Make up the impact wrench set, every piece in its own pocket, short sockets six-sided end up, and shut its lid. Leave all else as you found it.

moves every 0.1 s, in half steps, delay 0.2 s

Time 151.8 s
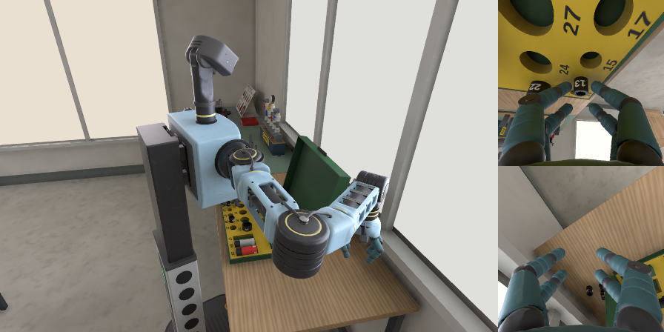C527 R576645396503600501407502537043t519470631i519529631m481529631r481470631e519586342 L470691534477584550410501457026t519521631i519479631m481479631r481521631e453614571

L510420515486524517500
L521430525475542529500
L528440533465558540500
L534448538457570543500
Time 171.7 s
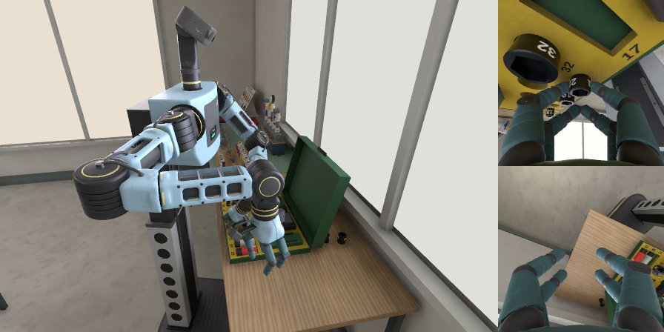C527 R507625372503600499445502583043t519470631i519529631m481529631r481470631e430567360 L477691491463583542424499435027t519520631i519477631m481492627r481507627e507615537

Lt500503500i500500499m500488503r500513503
Li500502500m500491502r500509502
L498500502
Lr500503501
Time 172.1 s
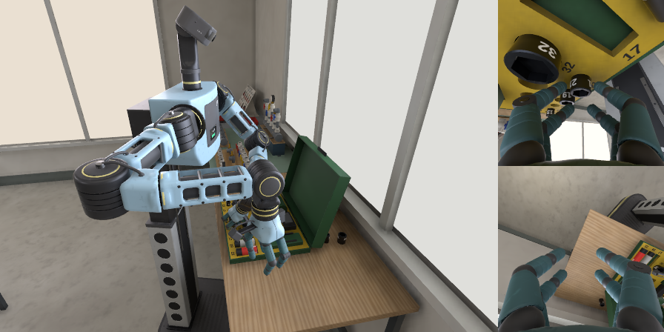C527 R507625372503600499445502583043t519470631i519529631m481529631r481470631e430567360 L477691491463583542424499435037t519526631i519473631m481480630r481520630e506615537

Lr500502501
Lm500499500
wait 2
L498472502t499512500i500488500m500487500r500513500e514488504
L498448504t499524500i500476500m500475500r500524500
L501430508498502500500t500531500i500466500m500465500r500534500
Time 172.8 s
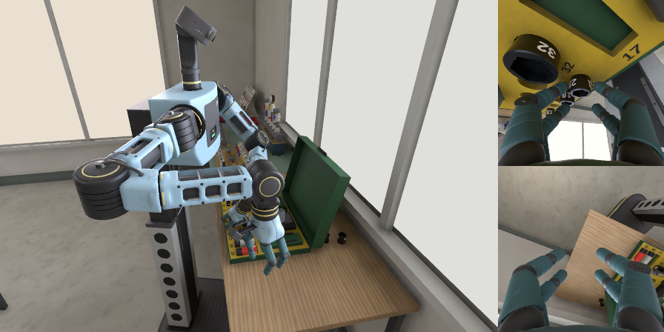C527 R507625372503600499445502583043t519470631i519529631m481529631r481470631e430567360 L477691491463583542424499435035t519526631i519474631m481475631r481525631e507615537

L506430521498506500500t500526501i500469500m500469500r500531500
L518442550494518501500t500515500i500479499m500479499r500521499
L532456586492530503500t500509499
L546470622489542505500
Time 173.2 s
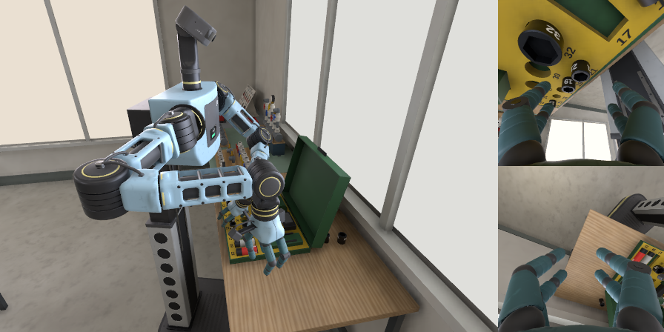C527 R507625372503600499445502583043t519470631i519529631m481529631r481470631e430567360 L478682492464584541423498436103t519560632i519440632m481440632r481560632e511611542

L556478645487550505500m500499500e529440620
L562486658487554505500e520430627
L564490662487556505500t500501500e509422630
L564492664491558505500
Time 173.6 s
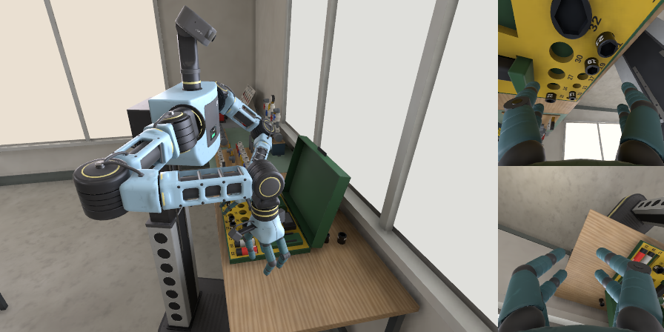C527 R507625372503600499445502583043t519470631i519529631m481529631r481470631e430567360 L485677509471586543412494454112t519565631i519434631m481434631r481566631e515603559

L564494664491560505500
L566494663493560505500
L570496663493562505500
L575496657493562507500
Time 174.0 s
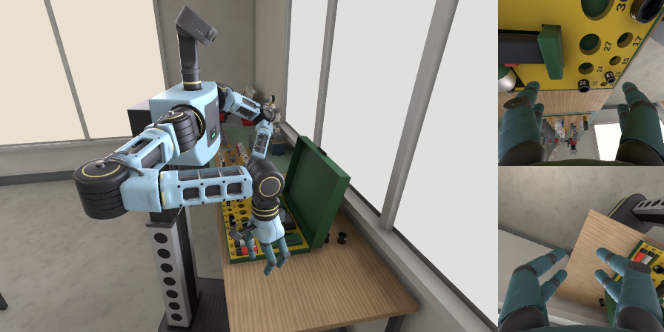C527 R507625372503600499445502583043t519470631i519529631m481529631r481470631e430567360 L496676534483588544402489483112t519566631i519434631m481434631r481566631e513591579

L583498656491564505500e415432609
L589498651491566505500e402440602
L600498646489570505500e395448589
L609496639487572505500
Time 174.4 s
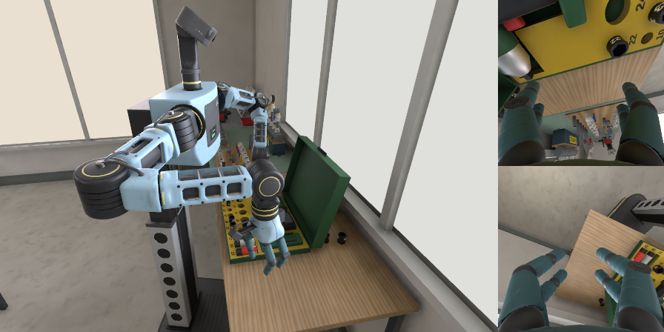C527 R507625372503600499445502583043t519470631i519529631m481529631r481470631e430567360 L508676557494590543402486515112t519566631i519434631m481434631r481566631e502580596

L622496629486576502500
L634496612482576500500
L646498595478578498500
L656498580474578495500
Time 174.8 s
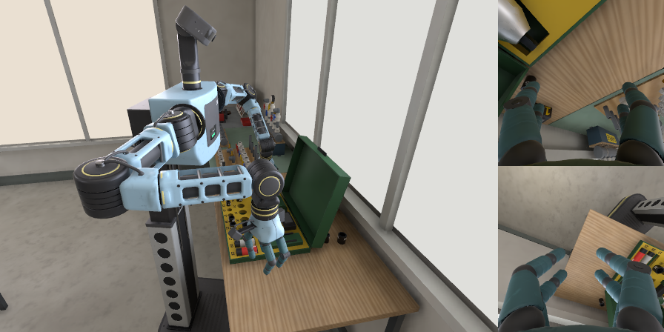C527 R507625372503600499445502583043t519470631i519529631m481529631r481470631e430566360 L525676577506593536415486551112t519566631i519434631m481434631r481566631e489574606

L661500569475578491500
L664500561478574485500
L659504556484568480500e553510474
L635512550497550477500
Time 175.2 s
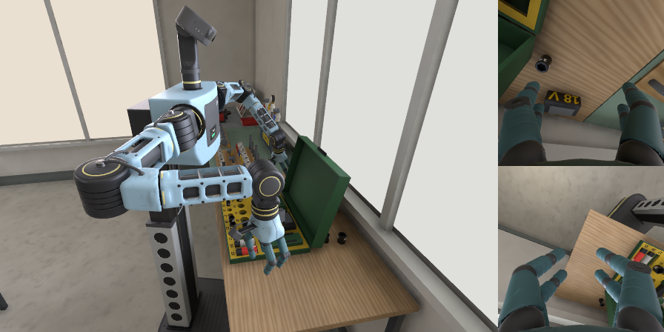C527 R507625372503600499445502583043t519470631i519529631m481529631r481470631e430566360 L548677588518597519442495581112t519566631i519434631m481434631r481566631e489572606

L606524540509532475500
L567538528512514479500
L535546514510506485500
L513538506
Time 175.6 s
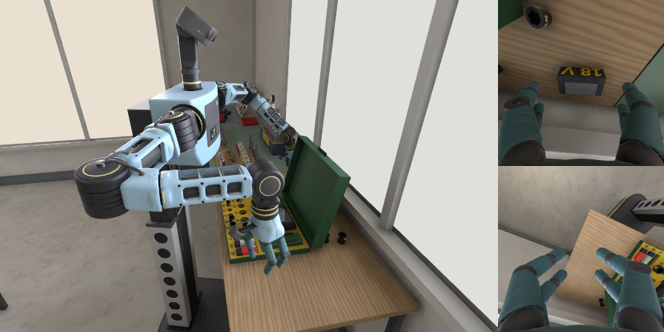C527 R507625372503600499445502583043t519470631i519529631m481529631r481470631e430567360 L568679595531595510465502594112t519566631i519434631m481434631r481566631e497575601

L504524502
hold
hold
hold
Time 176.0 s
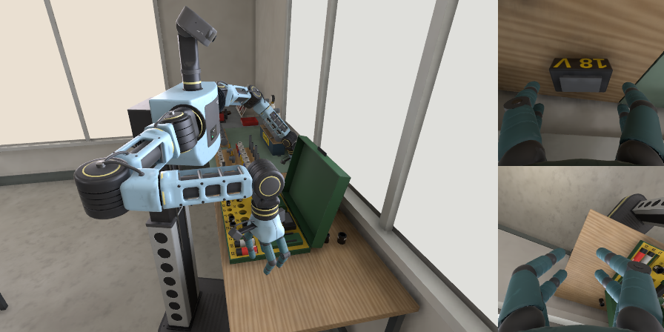C527 R507625372503600499445502583043t519470631i519529631m481529631r481470631e430567360 L571685597535593512467500594112t519566631i519434631m481434631r481566631e500578599

hold
L498502500
L498508500
L500520500
L500530500
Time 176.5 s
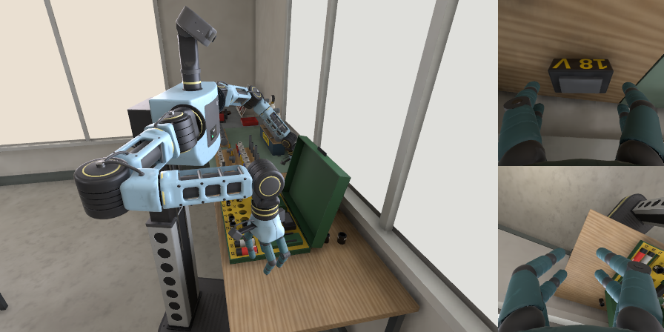C527 R507625372503600499445502583043t519470631i519529631m481529631r481470631e430567360 L571685597535593512466500594112t519566631i519434631m481434631r481566631e500578598

L500542500
L498548500
L498546500
L496538502502500500500
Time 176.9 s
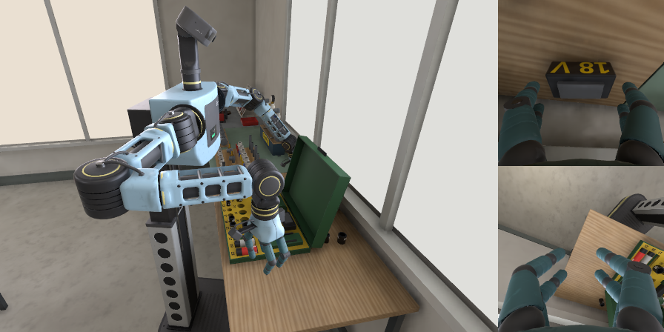C527 R507625372503600499445502583043t519470631i519529631m481529631r481470631e430567360 L572690597535593512466500594112t519566631i519434631m481434631r481566631e502582596

L496524500
L498512500
hold
Li500501500
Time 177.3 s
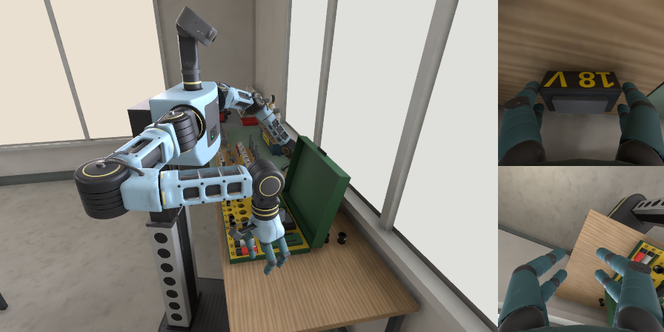C527 R507625372503600499445502583043t519470631i519529631m481529631r481470631e430567360 L571696597535593513467500594112t519566631i519433631m481434631r481566631e504585593

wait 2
Lt500495500m500505500r500495500
hold
Lt500501500m500505500r500495500
Lm500505500r500495500
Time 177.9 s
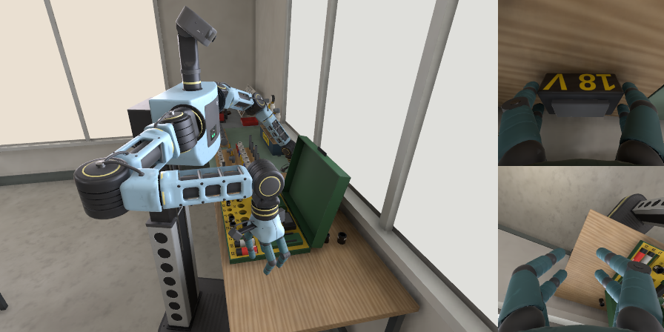C527 R507625372503600499445502583043t519470631i519529631m481529631r481470631e430567360 L571696597535593513467500594112t519564631i519433631m481436631r481563631e504586593

Lt500502500m500501500r500495500
Lm500499500r500498500
Lt500489503i500517505m500516503r500485503
Lt500477505i500535506m500535503r500468503
Lt500469505i500549504m500548499r500453499
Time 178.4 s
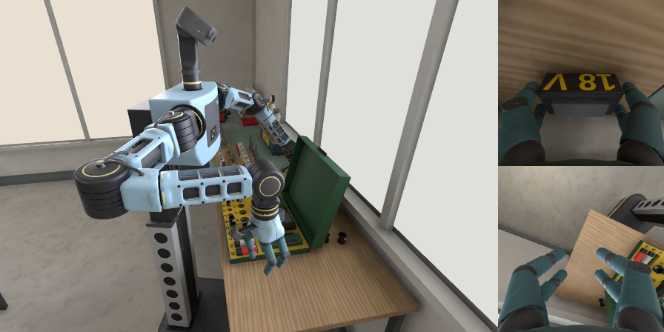C527 R507625372503600499445502583043t519470631i519529631m481529631r481470631e430567360 L571696597535593513467500594112t519566631i519433631m481439631r481559631e504586593

Lt500471504i500547503
Lr500454498
hold
Lm500547498
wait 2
L498472502
L498444502
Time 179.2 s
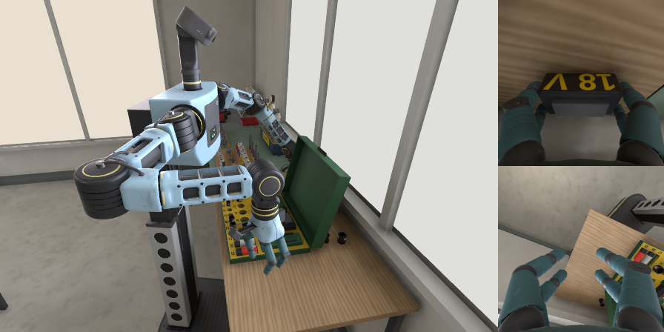C527 R507625372503600499445502583043t519470631i519529631m481529631r481470631e430567360 L571696597535593513467500594107t518560632i519437632m481442632r481557632e504585593

L496414502502500500500e471444541
L486398500508502503500e469436543
L470410503521506508500e472446535
L449434502533510514500
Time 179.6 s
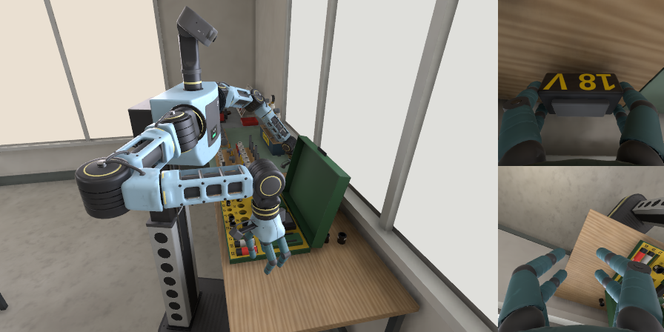C527 R507625372502600499445502583043t519470631i519529631m481529631r481470631e430567360 L571687597535593514467498594107t519560632i519437632m481442632r481557632e501579598

L421458491538514516500
L394472478538516516500
L372474457531518512500
L356474441523520509500
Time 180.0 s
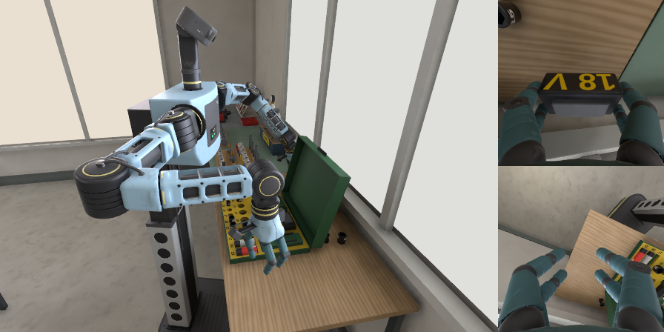C527 R507625372502600499445502583043t519470631i519529631m481529631r481470631e430567360 L561679597529592528473480594107t519560632i519437632m481442632r481557632e495574602

L349472426514518504500
L351474413506518501500
L361478396500516498500
L377480379494514497500e477516503
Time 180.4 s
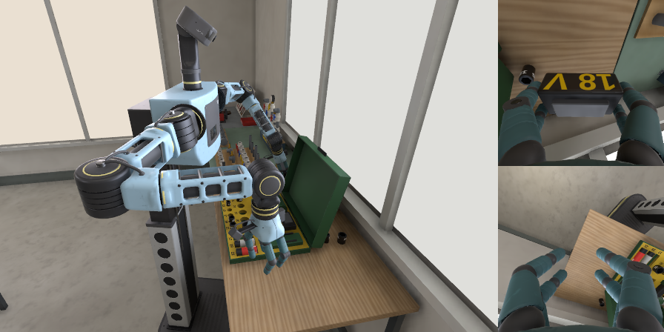C527 R507625372503600499445502583043t519470631i519529631m481529631r481470631e430567360 L539675587529589534484469594107t519560632i519437632m481442632r481557632e485572607

L397484363490510497500
L417488350488506497500
L436494340486502496500
L453498332484500496500
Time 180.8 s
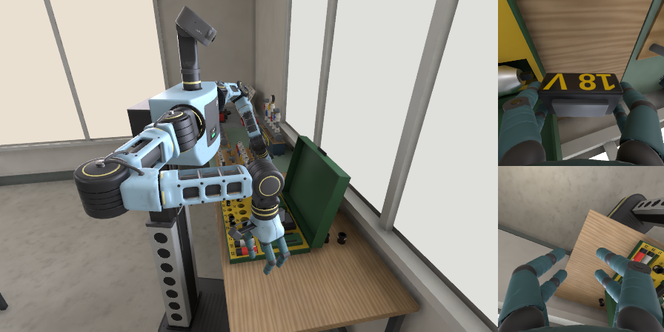C527 R507625372502600499445502583043t519470631i519529631m481529631r481470631e430567360 L523673568532590530489472595107t519560632i519437632m481442632r481557632e485575607

L467502327482498496500
L482502327480498496500e597574404
L490504326480496496500e591574392
L496506326478496496500e580572382
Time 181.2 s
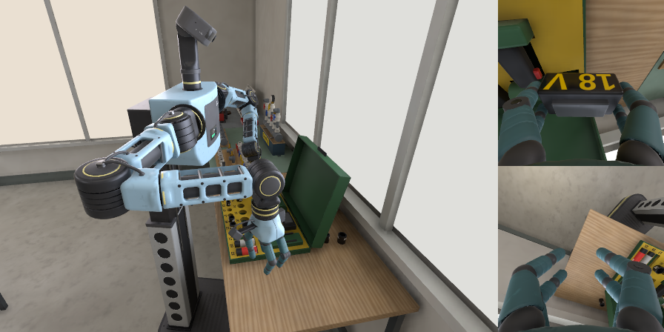C527 R507625372502600499445502583043t519470631i519529631m481529631r481470631e430567360 L517673542534591523488480597107t519560632i519437632m481442632r481557632e499586596

L498508325478494496500e564572377
L500512327478494498500e551568375
L499516335480494498500e534562375
L499520349480496498500e521554384
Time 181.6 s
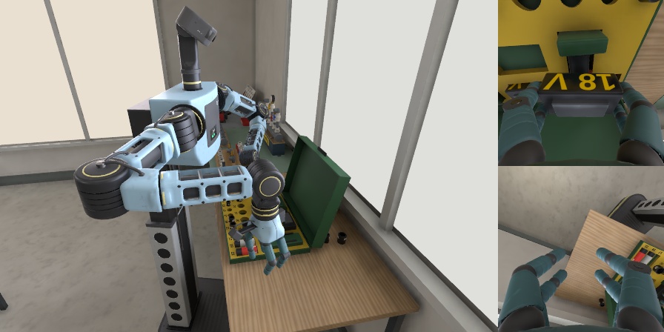C527 R507625372503600499445502583043t519470631i519529631m481529631r481470631e430567360 L517675516536592515484490598107t519560632i519437632m481442632r481557632e510597578

L499528383
L499540423488498499500
L499552460
L498560486
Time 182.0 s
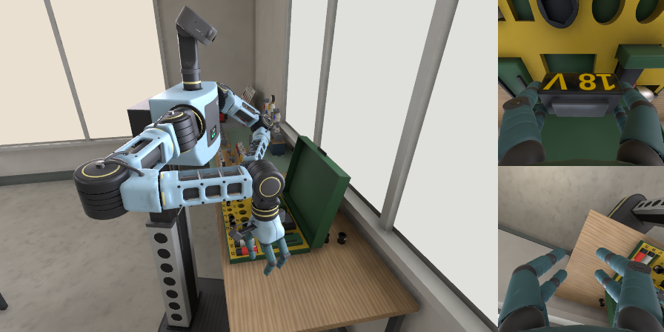C527 R507625372503600499445502583043t519470631i519529631m481529631r481470631e430567360 L517680495536593508482498598107t519560632i519437632m481442632r481557632e513605562

L498548498
hold
hold
hold
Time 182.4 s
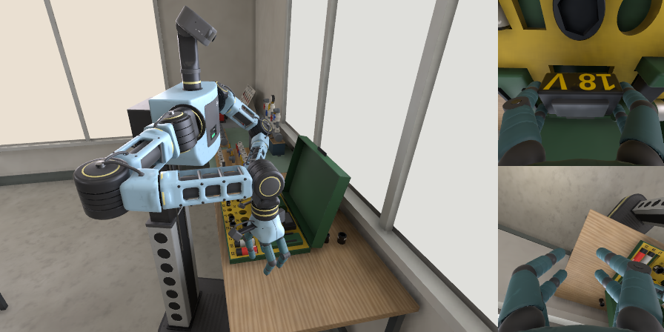C527 R507625372503600499445502583043t519470631i519529631m481529631r481470631e430567360 L518688493536593507481500598107t519560632i519437632m481442632r481557632e511608559

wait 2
L498498502500500498500
L496498504499500494500
L494500503495502487500
L492500503494502483500
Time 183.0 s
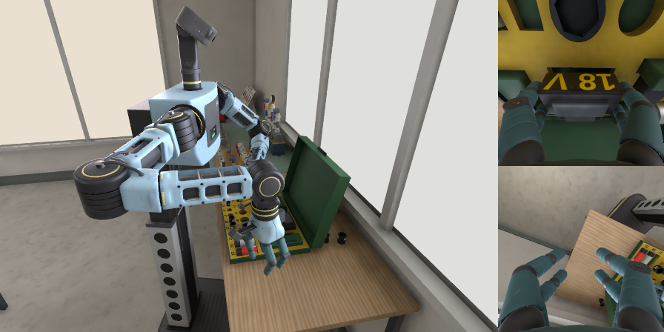C527 R507625372503600499445502583043t519470631i519529631m481529631r481470631e430567360 L518688493537593507482500598107t519560632i519437632m481442632r481557632e511609559

L492500503494502481500
L494502503496500485500
L494506503
hold
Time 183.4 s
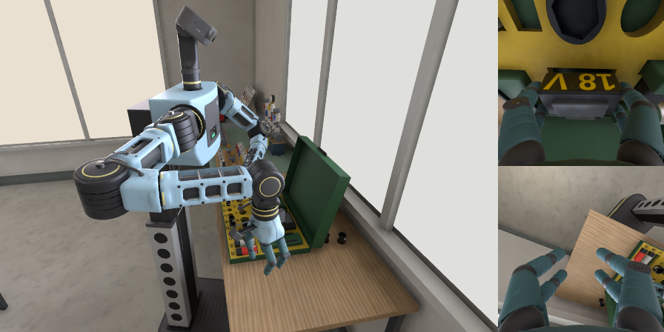C527 R507625372503600499445502583043t519470631i519529631m481529631r481470631e430567360 L517688493544590504483504598107t519560632i519437632m481442632r481557632e509610559

L496504502
L496500504
L493498505
L493498505
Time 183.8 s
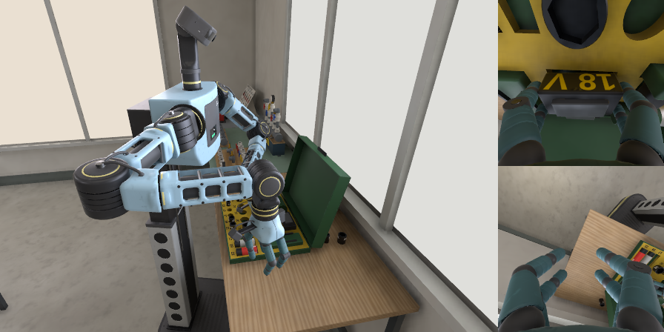C527 R507625372503600499445502583043t519470631i519529631m481529631r481470631e430567360 L517690493546589504483505598107t519560632i519437632m481442632r481557632e509611559

L496500504502500502500
L498502502503500506500
L500504500505500511500
L502504500505500513500
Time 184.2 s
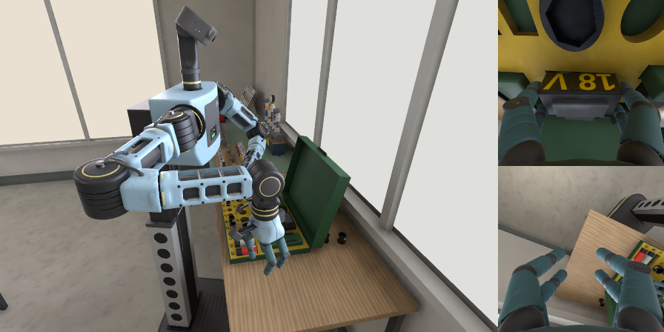C527 R507625372503600499445502583043t519470631i519529631m481529631r481470631e430567360 L516690494546589504483505598107t519560632i519437632m481442632r481557632e509611559

L502506500505500513500
L502508500e509494491
L502510500t500474503i500545503r500453497
L500508500
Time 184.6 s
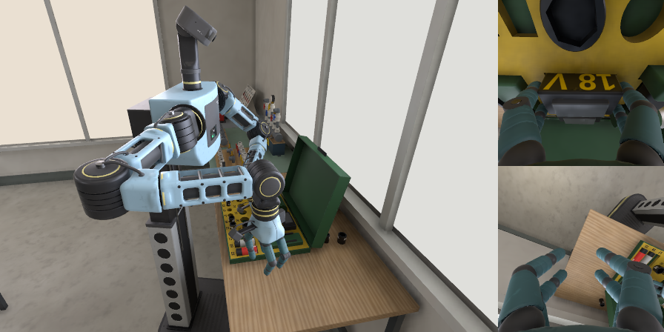C527 R507625372503600499445502583043t519470631i519529631m481529631r481470631e430567360 L517691493540591506482501598107t519560632i519437632m481442632r481557632e509610558

hold
hold
hold
hold
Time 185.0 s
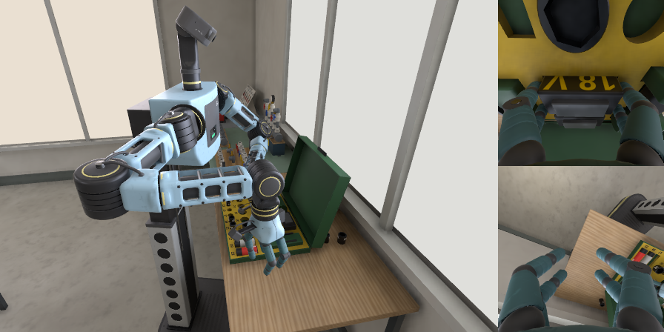C527 R507625372503600499445502583043t519470631i519529631m481529631r481470631e430567360 L517693493539592507482500598106t519560632i519437632m481442632r481557632e510610557

L500498502t500487503i500522505m500524503r500476502
Lt500501500i500499500m500499500r500499500
Lt500502500i500499500m500498500r500502500
L498498502
hold
Li500503500
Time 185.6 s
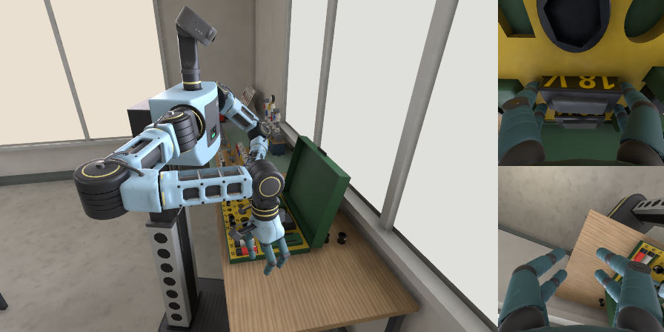C527 R507625372503600499445502583043t519470631i519529631m481529631r481470631e430567360 L517693493539592507482500598111t518562632i519435631m481439631r481559631e510610557

Li500502500
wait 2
L498478502
L498454502
L498436502m500499500r500501500
L500434502m500497500r500504500
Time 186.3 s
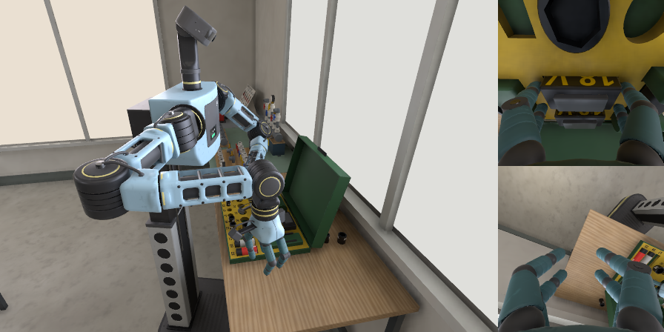C527 R507625372503600499445502583043t519470631i519529631m481529631r481470631e430567360 L517692493539592507483500598109t519562632i519437631m481439632r481559632e510609558

L500452502t500501500i500499500
L500472502
Lr500502500
hold
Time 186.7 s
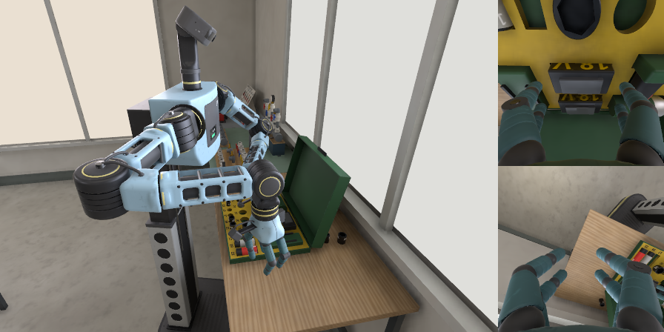C527 R507625372503600499445502583043t519470631i519529631m481529631r481470631e430567360 L517683493539592506483500598110t519563632i519437631m481437631r481563632e512607560

Lt500501500
hold
L498494502t500496500i500505500m500505500r500495500
L498472502t500490500i500511500m500511500r500489500
L500442502500498500500t500490499i500511499m500511499r500489499
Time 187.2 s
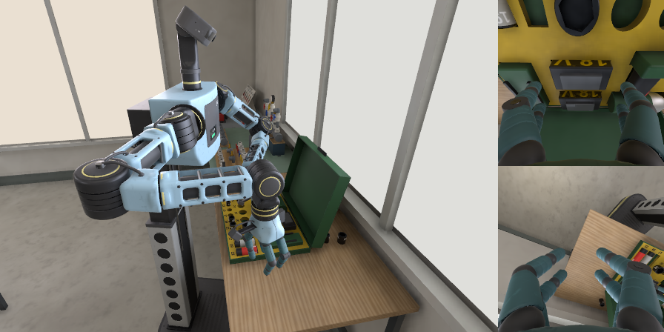C527 R507625372503600499445502583043t519470631i519529631m481529631r481470631e430567360 L517682493539592507482500598110t519563632i519437632m481437632r481563632e512607560

L509402507496490502500t500491499i500510499m500510499r500490499e520466518
L521370510491478505500t500490499i500511499m500510499r500490499e523456527
L538350516487458509500t500489500i500512500m500512500r500488500e522450535
L554344522483442512500t500488500i500513500m500512500r500488500e518450538
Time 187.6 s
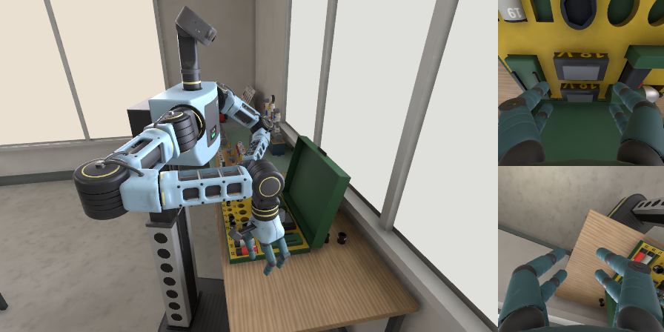C527 R507625372503600499445502583043t519470631i519529631m481529631r481470631e430567360 L518670494538592507479502598083t519550631i519450631m481450631r481550631e514603563

L564342525480430514500t500488500i500513500m500512500r500488500e516452534
L569342526478424516500t500488500i500512500m500512500r500488500e519448528
L572340524480422516500t500489500i500510500m500511500r500488500e530424520
L574342523480422516500t500493499i500510499m500511499r500489499e538392516
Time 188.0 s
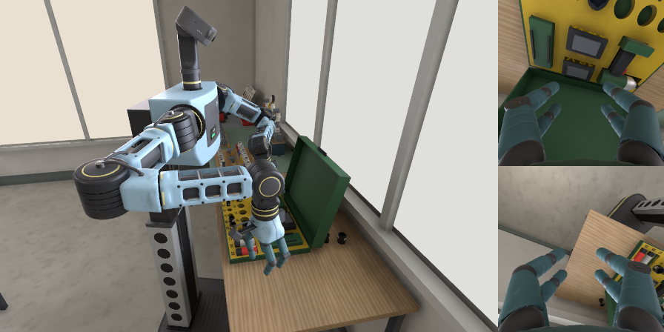C527 R507625372503600499445502583043t519470631i519529631m481529631r481470631e430567360 L527647497529595508448508585054t519535631i519465631m481464631r481536631e517595568

L584346526482422516500t500497500i500504500m500504500r500496500e538372518
L593354531482422514500t500492499i500511498m500511498r500489498e528376519
L608366539482422514500t500500501i500499500m500499500r500500501e514404520
L618378546482422516500t500501500e506418515
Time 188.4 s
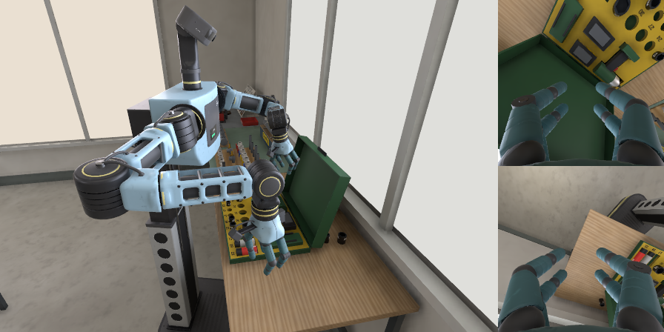C527 R507626372503600499445502583043t519470631i519529631m481529631r481470631e430567360 L539624500518598508418510557037t519527631i519474631m481474631r481527631e522579572

L629392551482422516500r500504501e505426507
L635404556484422514500i500498501
L635416556486426515500
L627430553488432513500
